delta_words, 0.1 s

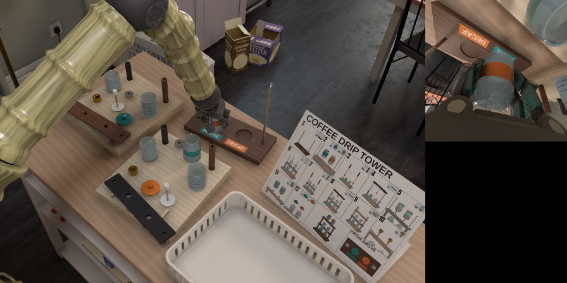R 26 1087 1080, 14 87 47, -96 -1 29, 57. Base. Camera 2089, 1 75 67, 100 -2 0

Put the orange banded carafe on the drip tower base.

R right 54 down 12 away 14 cw 11 close 10 B500500499
